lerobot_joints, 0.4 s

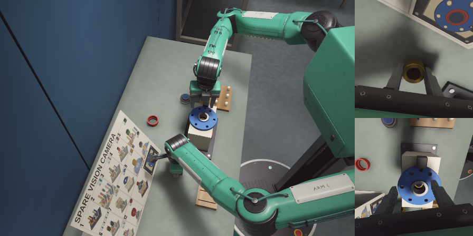R joints 47 53 -55 125 68 -102 -17, 456 -247 206, 1 1 -100, -98 20 0, 68. L joints 73 1 -108 65 -99 66 59, 598 -67 25, 1 0 -100, -17 -99 0, 41. Torso joints 802. Base. Camera 724 383 1115, -14 -54 -83, -98 21 3
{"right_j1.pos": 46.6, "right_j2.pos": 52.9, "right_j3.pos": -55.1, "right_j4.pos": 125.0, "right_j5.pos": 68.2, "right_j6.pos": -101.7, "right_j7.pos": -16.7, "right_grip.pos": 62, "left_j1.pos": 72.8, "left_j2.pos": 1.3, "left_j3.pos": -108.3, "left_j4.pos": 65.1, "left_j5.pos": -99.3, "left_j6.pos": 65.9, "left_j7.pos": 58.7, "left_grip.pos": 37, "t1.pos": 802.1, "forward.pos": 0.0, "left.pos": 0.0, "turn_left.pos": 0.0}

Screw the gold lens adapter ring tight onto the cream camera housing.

{"right_j1.pos": 45.6, "right_j2.pos": 62.4, "right_j3.pos": -56.0, "right_j4.pos": 122.1, "right_j5.pos": 70.2, "right_j6.pos": -94.3, "right_j7.pos": -54.8, "right_grip.pos": 62, "left_j1.pos": 78.8, "left_j2.pos": 3.1, "left_j3.pos": -105.6, "left_j4.pos": 73.5, "left_j5.pos": -97.3, "left_j6.pos": 71.3, "left_j7.pos": 67.2, "left_grip.pos": 28, "t1.pos": 802.1, "forward.pos": 0.1, "left.pos": 0.0, "turn_left.pos": 0.0}
